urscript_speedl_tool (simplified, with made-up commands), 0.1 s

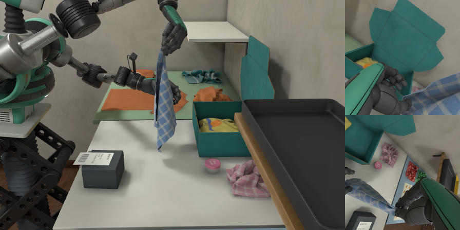R -22 223 1048, -46 83 -33, 85 30 -43, 0, tips 15 37 125, 21 51 126, 5 51 126, -13 47 122, -28 48 109. L 1 408 1114, 55 34 -76, -81 0 -59, 26, tips 15 -26 125, 21 -68 126, 4 -67 125, -12 -68 122, -27 -70 110. Base. Camera 1418, 0 40 92, 100 0 0

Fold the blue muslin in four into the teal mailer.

right: speedl(in_tool([0.000, 0.000, 0.000, 0.00, 0.00, 0.00]), a=5)
right: rq_move(255)
right: set_thumb([0.000, 0.000, 0.000])
right: set_index([0.000, 0.000, 0.000])
right: set_middle([0.000, 0.000, 0.000])
right: set_ring([0.000, 0.000, 0.000])
right: set_little([0.000, 0.000, 0.000])
left: speedl(in_tool([0.000, 0.000, 0.000, 0.00, 0.00, 0.00]), a=5)
left: rq_move(186)
left: set_thumb([0.000, 0.000, 0.000])
left: set_index([0.000, 0.000, 0.000])
left: set_middle([0.000, 0.000, 0.000])
left: set_ring([0.000, 0.000, 0.000])
left: set_little([0.000, 0.000, 0.000])
set_base([0.000, 0.000, 0.00])
